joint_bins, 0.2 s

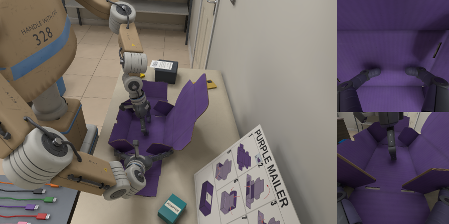R joints 53 34 -110 60 0 42 130, 385 -131 14, 6 88 -47, 100 -2 8, 126, tips 0 -101 126, 0 104 127. L joints 69 -14 -111 57 -60 -24 71, 392 -1 4, 25 -2 -97, 0 100 -2, 49, tips 0 33 131, 0 -33 131. Torso joints 585. Base. Camera 450 -689 702, 2 75 -66, 100 2 6

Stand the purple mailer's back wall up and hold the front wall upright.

132 129 128 130 122 130 133 255 128 143 138 128 104 142 128 128 128 128 128 128 128 105 128 128 128 128 128 128 128 128 128 128
